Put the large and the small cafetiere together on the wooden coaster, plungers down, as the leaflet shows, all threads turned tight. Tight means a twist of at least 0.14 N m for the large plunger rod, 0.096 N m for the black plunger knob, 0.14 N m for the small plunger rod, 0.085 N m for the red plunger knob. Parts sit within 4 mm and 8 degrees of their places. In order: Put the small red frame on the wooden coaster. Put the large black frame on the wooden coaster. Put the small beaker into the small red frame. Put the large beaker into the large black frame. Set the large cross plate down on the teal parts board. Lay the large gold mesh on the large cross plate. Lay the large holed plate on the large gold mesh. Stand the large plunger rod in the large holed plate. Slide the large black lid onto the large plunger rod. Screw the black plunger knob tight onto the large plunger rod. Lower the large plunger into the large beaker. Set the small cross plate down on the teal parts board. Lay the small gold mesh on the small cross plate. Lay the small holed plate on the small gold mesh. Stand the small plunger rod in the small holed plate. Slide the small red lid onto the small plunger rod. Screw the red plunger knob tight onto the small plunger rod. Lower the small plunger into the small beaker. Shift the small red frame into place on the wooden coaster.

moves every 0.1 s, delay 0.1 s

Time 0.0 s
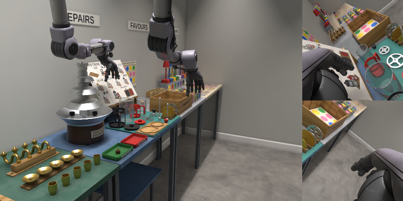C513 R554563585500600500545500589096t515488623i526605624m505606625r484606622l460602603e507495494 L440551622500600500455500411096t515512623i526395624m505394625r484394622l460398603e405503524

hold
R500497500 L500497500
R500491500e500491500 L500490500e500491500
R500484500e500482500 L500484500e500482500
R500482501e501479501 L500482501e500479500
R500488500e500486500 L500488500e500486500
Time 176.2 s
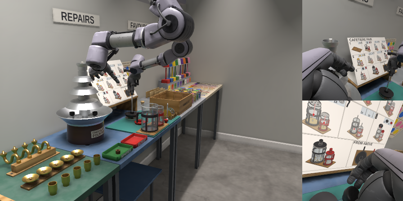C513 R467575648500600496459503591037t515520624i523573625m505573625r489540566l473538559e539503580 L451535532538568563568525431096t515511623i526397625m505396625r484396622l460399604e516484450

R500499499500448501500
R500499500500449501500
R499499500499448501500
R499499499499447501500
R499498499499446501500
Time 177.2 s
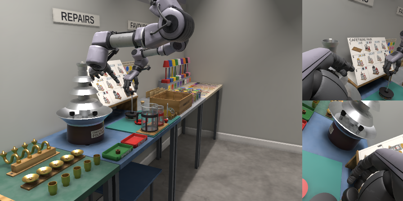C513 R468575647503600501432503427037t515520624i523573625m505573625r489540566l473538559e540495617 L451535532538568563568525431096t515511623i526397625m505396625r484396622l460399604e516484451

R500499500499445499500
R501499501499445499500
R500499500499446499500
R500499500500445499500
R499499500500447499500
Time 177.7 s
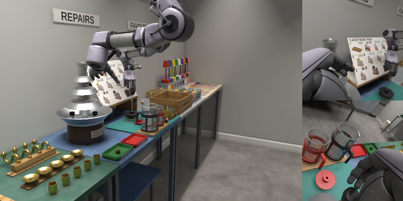C513 R469575648501600503526503403037t515520624i523573625m505573625r489540566l473538559e512497617 L451535532538568563568525431096t515511623i526397625m505396625r484396622l460399604e517484451

R499499500500464498500
R499499500
R500499500500497499500
hold
hold
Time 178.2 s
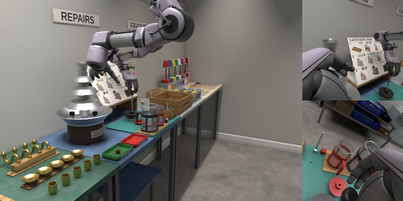C513 R469574647501600503563502423037t515520624i523573625m505573625r489540566l473538559e502498611 L451535532538568563568525431096t515511623i526397625m505396625r484396622l460399604e516484451

R500500501499500500500
R499499503497500501500i500499500m500499500
R499499503t500504500i500495500m500495500
hold
Rt500504500i500495500m500495500
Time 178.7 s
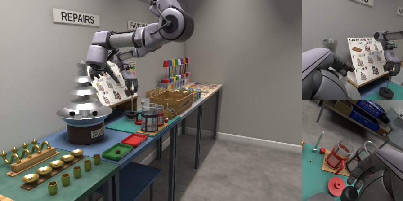C513 R468574648500600500563500423033t515522624i523570625m505570625r489540566l473538559e501497612 L451535532538568563568525431096t515511623i526397625m505396625r484396622l460399604e516484451

Rt500504500i500495500m500495500
Ri500495500m500495500
Rt500504500i499495500m500495500
Rt500499500i499494500m500495500
Rt501512497i500494498m500494498r500500499l500500499
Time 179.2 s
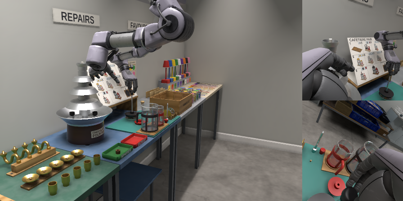C513 R468574648500600500563500423023t515526624i522564626m505564626r489540566l473538559e501497612 L451535532538568563568525431096t515511623i526397625m505396625r484396622l460399604e516484451

Rt503529490i499487495m500488494r500500497l500500498
R500501500500501500500t505544480i499481492m500482490l500500497
R500502500500509500500t505542480i498480492m500482490r500500497
R501504499500520500500t505542479i498478491m500479489r500500497l500500498
R502505498500535500500l500500498
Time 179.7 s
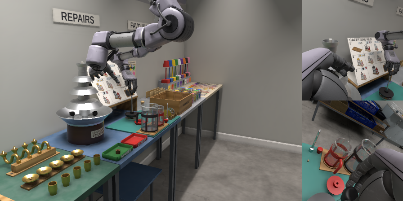C513 R468574648500600500556500417018t514529624i522562625m505563625r489540562l473538556e502497613 L451535532538568563568525431096t515511623i526397625m505396625r484396622l460399604e516484451

R502505498500547500500t507541480r500500497l500500498
R502505498500553500500
R501505498499554501500r500501497l500501498
R501505497499554501500
R502505498500555501500
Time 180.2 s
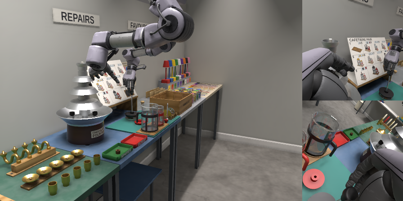C513 R468574648501600501471501404018t514529624i522562625m505562625r488541558l473538554e521496620 L451535532538568563568525431096t515511623i526397625m505396625r484396622l460399604e516484450

R502505498500556501500r500501498l500501498
R502505498500555501500
R502505498500554501500
R501505498500555501500
R501505498500553501500
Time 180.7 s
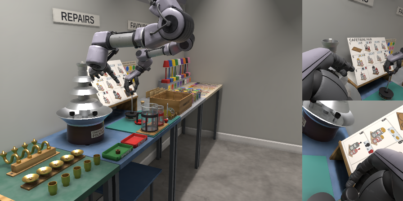C513 R468574648501600500403501475018t514529624i522562625m505562625r488542556l472539551e548494614 L451535532538568563568525431096t515511623i526397625m505396625r484396622l460399604e516484450

R501505498500550500500
R502505498500550500500
R501505498501549500500
R501505498501550500500
R501505498501551499500
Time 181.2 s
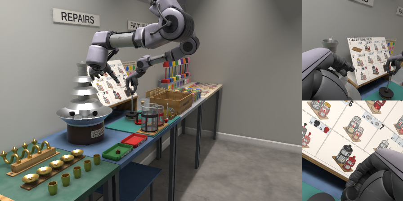C513 R468574648500600499422500563018t514529624i522562625m505562625r488542556l472539551e550499590 L451535532538568563568525431096t515511623i526397625m505396625r484396622l460399604e516484451

R501505498501551499500
R501505499501554499500
R501505499501555499500t508542479r500501500l500501499
R501505499500555499500
R501505498500555499500
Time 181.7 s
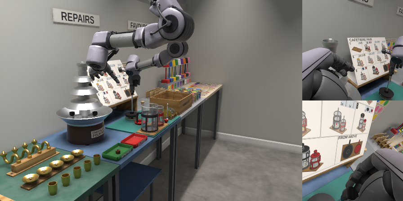C513 R468574648499600500508500600018t514529624i522562625m505562625r488542556l472540551e533504578 L451535532538568563568525431096t515511623i526397625m505396625r484396622l460399604e517484451

R502505498500555499500
R502505498500554499500
R502505498500555499500
R501505497499554499500
R502505497499555499500
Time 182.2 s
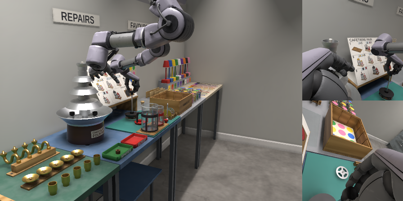C513 R468574649499600501589501546018t515529624i522562625m505562625r488543556l472540550e510504586 L451535532538568563568525431096t515511623i526397625m505396625r484396622l460399604e517484451

R502504498499550498500
R501501499498539499500
R500500499498527499500t504527490i499486495m500487494
R500500499499513499500t501505499i500498499m500498499
Rt500499500i500501500m500501500
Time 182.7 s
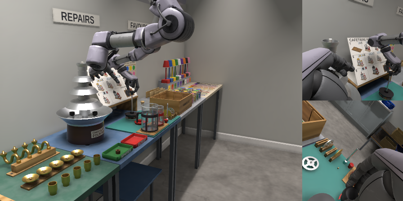C513 R468574648500600500597500476019t515528624i522562625m505563625r488543556l472540550e498500601 L451535532538568563568525431096t515511623i526397625m505396625r484396622l460399604e516484451

hold
Rt500500499
Rt500500499i500501500m500501500
Rt500497500i500504500m500504500
Rt500494501i501509500m500508500r500498504l500499504
Rt500494501i501509500m500509500r500499505l501497505
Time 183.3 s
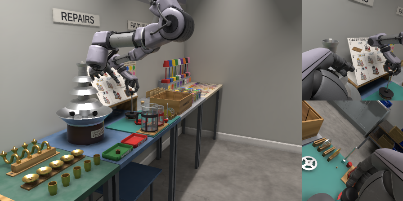C513 R468574648500600500597500475025t515525624i522565625m505566625r488543556l472540550e498499602 L451535532538568563568525431096t515511623i526397625m505396625r484396622l460399604e516484451

Rt500497500i501505500m500505500r500499505l501498506
Rr500499506l500499505
Rr500499505l500500504
R500500501500492500500r500499504
R500500501500472500500
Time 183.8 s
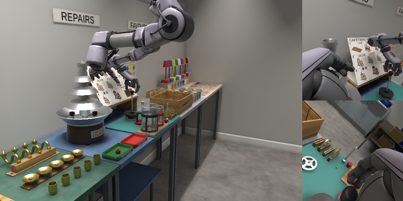C513 R468574648500600500597500475037t515521624i523573625m505573625r489540564l473538558e498499602 L451535532538568563568525431096t515511623i526397625m505396625r484396622l460399604e516484451

R500501499500454501500
R500501498500447501500
R500500499501446500500
R499500500501446500500
R499500499501445500500
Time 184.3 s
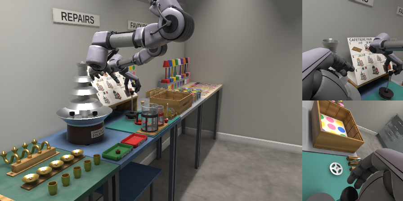C513 R468574648500600499587501550037t515521624i523573625m505573625r489540566l473538559e508504588 L451535532538568563568525431096t515511623i526397625m505396625r484396622l460399604e516484451

R500500499501445500500
R500500499500446501500
R500500500500445501500
R500500500500445501500
R500500499500445501500
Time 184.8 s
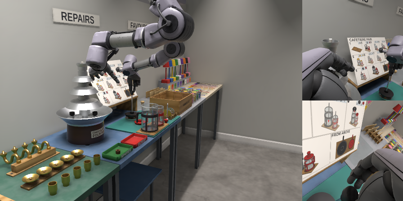C513 R468574648501600499504501600037t515521624i523573625m505573625r489540566l473538559e531504578 L451535532538568563568525431096t515511623i526397625m505396625r484396622l460399604e516484450

R500499500500447501500
R500499500500449501500
R500499500500450501500
R501499500499450501500
R500499501499450501500
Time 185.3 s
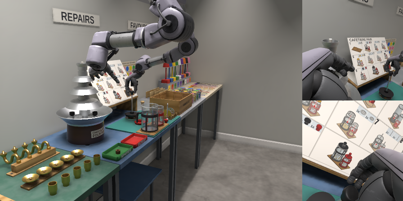C513 R468575648502600501419501559037t515521624i523573625m505573625r489540566l473538559e549500588 L451535532538568563568525431096t515511623i526397625m505396625r484396622l460399604e516484450

R499499500499448501500
R499498500498446501500
R500498500498446501500
R500498500498446500500
R499498500499446500500
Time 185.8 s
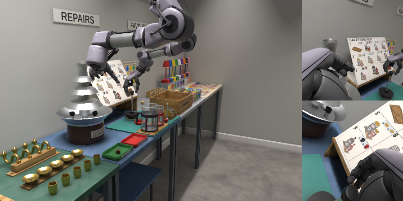C513 R469575648501600501406501467037t515521624i523573625m505573625r489540566l473538559e549494613 L451535532538568563568525431096t515511623i526397625m505396625r484396622l460399604e516484451

R499498501499444500500
R499499500498446500500
R499499499498445499500
R499499500499445499500
R499499500500445499500
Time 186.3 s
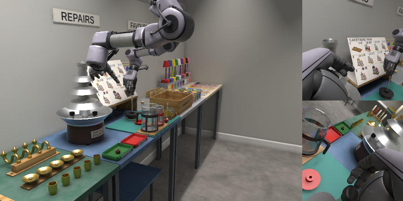C513 R469575648499600501477501403037t515521624i523573625m505573625r489540566l473538559e523496620 L451535532538568563568525431096t515511623i526397625m505396625r484396622l460399604e517484451

R500499500500446499500
R500499499500448499500
R499499499500466498500
R499499499
R499499501500498499500
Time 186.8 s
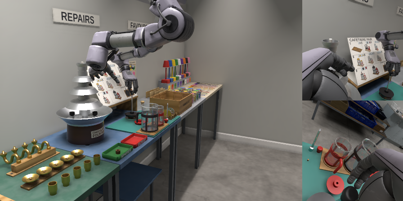C513 R468574648499600500562500421037t515521624i523573625m505573625r489540566l473538559e502497613 L451535532538568563568525431096t515511623i526397625m505396625r484396622l460399604e517484451

R500500500
hold
hold
R500500499i500498500m500499500
Rt500504501i500495500m500495500
hold
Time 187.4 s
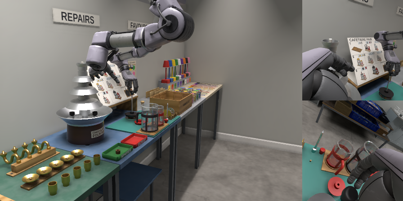C513 R468574648500600500563500422037t515521624i523573625m505573625r489540566l473538559e501497612 L451535532538568563568525431096t515511623i526397625m505396625r484396622l460399604e516484451

Rt500504500i500495500m500495500
Rt500506500i500495500m500495500
Rt500506500i500495500m500495500
Ri499495500m500495500
Rt500499500i500499500m500495500
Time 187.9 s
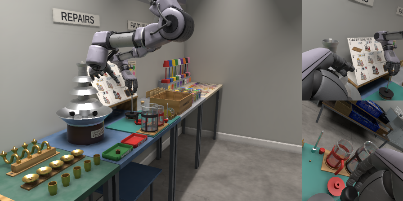C513 R468574648500600500563500422024t515527625i522566626m505565625r489540566l473538559e501497612 L451535532538568563568525431096t515511623i526397625m505396625r484396622l460399604e516484451

Rt502516495i499492497m500494497r500500499l500500499
Rt504533487i499485494m500487493r500500497l500500498
R500501500500501500500t505540482i499482493m500484491
R500502499500510500500i498481493r500500497l500500497
R501504498500521500500t505538483i498480493m500482492r500500497
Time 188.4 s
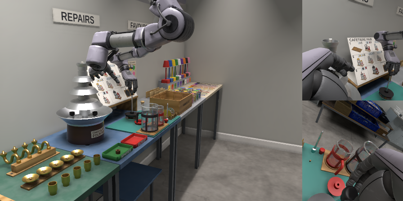C513 R468574648500600500563500422019t514529624i522564625m505563625r489540563l473538558e501497612 L451535532538568563568525431096t515511623i526397625m505396625r484396622l460399604e516484451

R502505498500535500500t506541479i498478491m500480490l500500498
R502505498500548500500r500500497l500500498
R502505498500554500500t507542479r500501497l500500498
R502505498500555501500l500501498
R501505497499555501500
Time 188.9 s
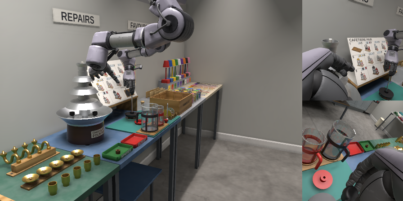C513 R468575648501600501499501400019t513530624i522563625m505563625r489540559l473538554e516497619 L451535533538568563568525431096t515511623i526397625m505396625r484396622l460399604e516484450

R502505498499555501500r500501498l500501498
R501505498500556501500
R502505498500555500500
R502505498500554500500r500501499l500501499
R502505498500555501500
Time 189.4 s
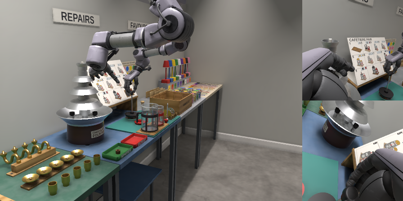C513 R468575648501600500415501448019t513529624i522563625m505563625r488542556l473539552e544494616 L451535532538568563568525431096t515511623i526397625m505396625r484396622l460399604e516484450

R502505497501553501500
R501505498501550500500
R500505498501549500500
R501505498501548500500
R501505498501549500500
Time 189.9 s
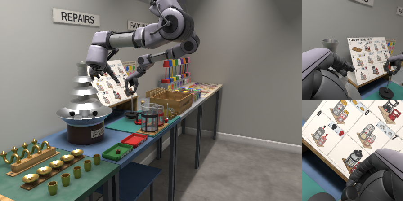C513 R468575648500600499408501540019t513529624i522563625m505563625r488543556l472540551e552498594 L451535532538568563568525431096t515511623i526397625m505396625r484396622l460399604e516484451

R501505498501550499500
R501505498500551499500
R501505498500553499500
R501505498501554499500t509542478l500501500
R501505498501555499500
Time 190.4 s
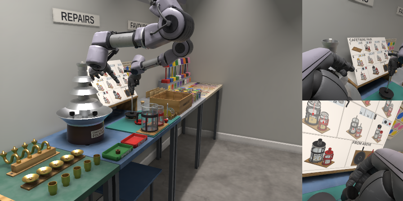C513 R468575648500600499478501598019t513529624i522563625m505563625r488543556l472540551e538503579 L451535532538568563568525431096t515511623i526397625m505396625r484396622l460399604e517484451

R501505498500554499500
R501505499500555499500
R501505498500554499500
R501505497499555499500
R502505498499554499500
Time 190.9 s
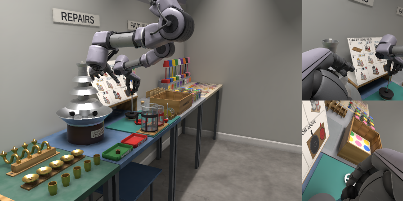C513 R468575648499600501572500570018t515530624i522564625m505563625r488543556l472541551e514504583 L451535532538568563568525431096t515511623i526397625m505396625r484396622l460399604e517484451

R502505498499554499500
R502504498499551499500
R501501498498540499500
R500500499498526499500t503527490i499486496m500488495
R500500500499513499500t500505499i500498499m500498499
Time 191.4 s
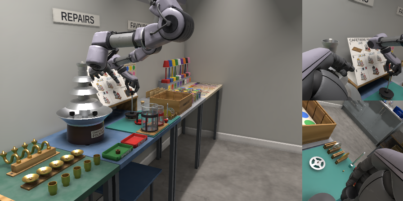C513 R468575648500600501599501486018t515530624i522564625m505563625r488543556l472541551e499500599 L451535532538568563568525431096t515511623i526397625m505396625r484396622l460399604e516484451

Rt500499500i500501500m500501500
hold
Rt500500499
Rt500500499i500501500m500501500
Rt500497500i500504500m500504500
Rt500493500i501509500m500509500r500498504l500498503
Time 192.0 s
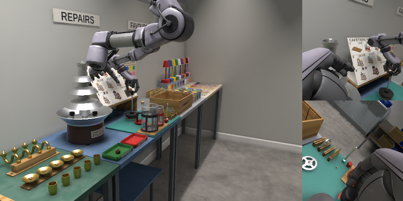C513 R468575648500600500597500475024t515526624i522566625m505565625r488543556l472541551e498499602 L451535532538568563568525431096t515511623i526397625m505396625r484396622l460399604e516484451

Rt500492500i501509500m500509500r500499505l500499504
Rt500496500i500504500m500505500r500500506l500499504
Rm500501500r500499506l500499505
Ri500498500m500499500r500499505
R500500500500492500500l500499503
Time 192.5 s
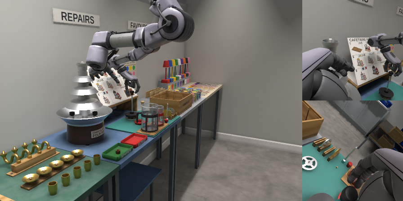C513 R468575648500600500597500475039t515520624i523574625m505574625r488541562l473539556e498499602 L451535532538568563568525431096t515511623i526397625m505396625r484396622l460399604e516484451

R500500500500471500500l500499502
R500501499500454500500t500501500r500500501
R499501498500447501500
R499500500500445501500
R500500500501445500500
